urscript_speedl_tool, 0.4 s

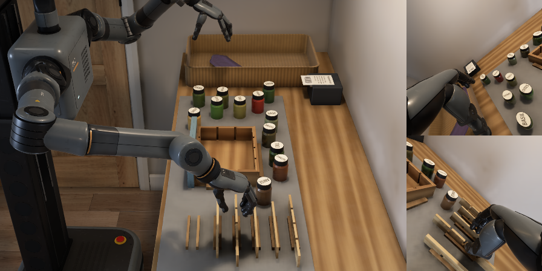R 64 930 1092, 5 100 0, 99 -5 10, 30, tips 17 23 124, 26 70 125, 6 70 125, -15 70 121. L 16 778 1832, 0 100 0, -100 0 5, 96, tips 17 13 122, 29 -106 123, 6 -107 125, -18 -107 121. Camera 1034, -1 55 84, 100 2 0

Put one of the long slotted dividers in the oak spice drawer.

speedl(in_tool([-0.049, 0.008, 0.048, -0.02, 0.00, -0.02]), a=5) # right
rq_move(173) # right
set_thumb([0.000, 0.000, 0.000]) # right
set_index([0.000, 0.000, 0.000]) # right
set_middle([0.000, 0.000, 0.000]) # right
set_ring([0.000, 0.000, 0.000]) # right
speedl(in_tool([0.000, 0.000, 0.000, 0.00, 0.00, 0.00]), a=5) # left
rq_move(0) # left
set_thumb([0.000, 0.000, 0.000]) # left
set_index([0.000, 0.000, 0.000]) # left
set_middle([0.000, 0.000, 0.000]) # left
set_ring([0.000, 0.000, 0.000]) # left
